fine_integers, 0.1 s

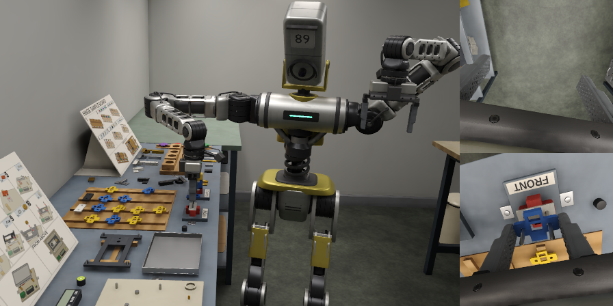R 308 -313 76, 0 -1 -100, 98 22 0, 54. L 326 238 351, 0 0 -100, 0 100 0, 110. Base. Camera 1494 40 595, -94 -19 -29, -21 98 4
30784,-31289,7626,19612,24483,-50,5382,32595,23805,35128,-4,31414,-4,11000,0,0,0

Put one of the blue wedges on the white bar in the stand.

30782,-31290,5426,19604,24478,-18,4382,32592,23804,35128,-4,31414,-2,11000,1,-2,0
